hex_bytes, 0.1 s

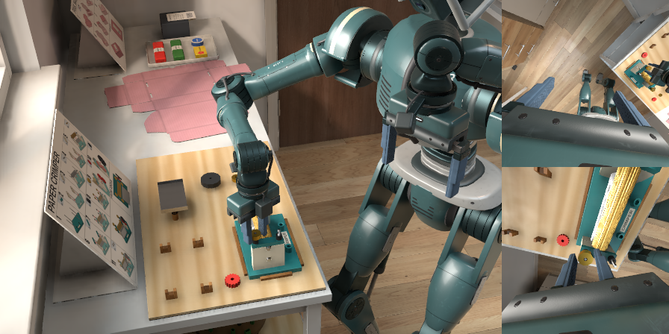R -28 937 1048, 0 100 -1, 77 0 64, 32. L 239 587 789, 0 100 0, -66 0 75, 110. Base. Camera 1065, -2 58 81, 100 4 0

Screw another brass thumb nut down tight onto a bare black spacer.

8048087FE7FE7FD588B4E800800800800800800000800800800
